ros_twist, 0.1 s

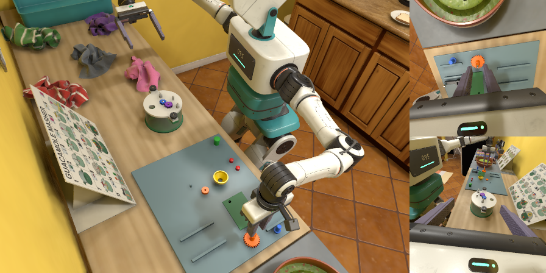R 464 -215 242, -16 89 -43, 98 17 0, 128. L 381 598 97, 0 0 -100, 99 16 0, 30. Base. Camera 696 851 893, -29 -59 -75, -92 39 6

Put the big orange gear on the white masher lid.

right_twist: {linear: {x: 0.000, y: 0.000, z: 0.000}, angular: {x: 0.00, y: 0.00, z: 0.00}}
right_gripper: {position: 0.128}
left_twist: {linear: {x: -0.002, y: 0.004, z: -0.103}, angular: {x: 0.00, y: 0.00, z: 0.00}}
left_gripper: {position: 0.030}
cmd_vel: {linear: {x: 0.000, y: 0.000}, angular: {z: 0.00}}
